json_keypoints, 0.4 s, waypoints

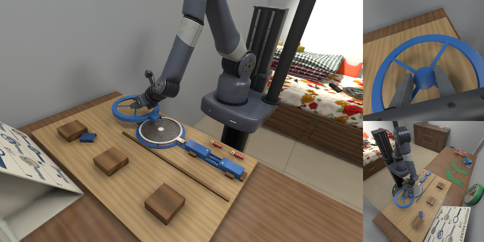R 403 -273 92, 4 -78 -62, -100 -5 0, 38. Camera 854 336 528, -65 -51 -57, -65 76 6
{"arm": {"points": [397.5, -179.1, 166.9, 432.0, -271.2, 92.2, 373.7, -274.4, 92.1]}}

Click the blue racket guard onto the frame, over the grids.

{"arm": {"points": [395.5, -63.5, 164.5, 425.0, -155.0, 88.7, 376.6, -157.6, 88.5]}}
